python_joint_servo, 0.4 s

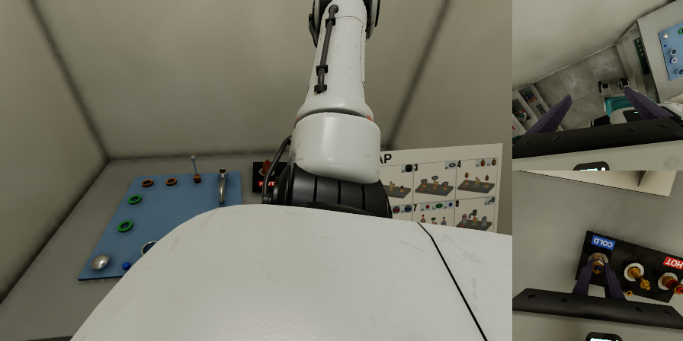R joints 5 122 -108 72 13 52 144, -43 -750 951, 0 0 -100, 95 30 0, 25. L joints 165 31 -119 82 -31 115 -133, 316 199 1378, 0 0 -100, 0 -100 0, 128. Torso joints 406. Base. Head -79 37. Camera 85 -85 1390, 15 -79 -60, -98 -18 0
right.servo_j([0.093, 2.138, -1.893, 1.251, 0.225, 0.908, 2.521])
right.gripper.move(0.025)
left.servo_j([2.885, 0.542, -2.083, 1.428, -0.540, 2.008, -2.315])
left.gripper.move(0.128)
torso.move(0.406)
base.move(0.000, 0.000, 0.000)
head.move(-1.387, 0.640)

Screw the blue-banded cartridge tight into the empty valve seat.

right.servo_j([0.015, 2.124, -1.885, 1.253, 0.319, 0.916, 2.772])
right.gripper.move(0.015)
left.servo_j([2.884, 0.541, -2.083, 1.426, -0.540, 2.009, -2.315])
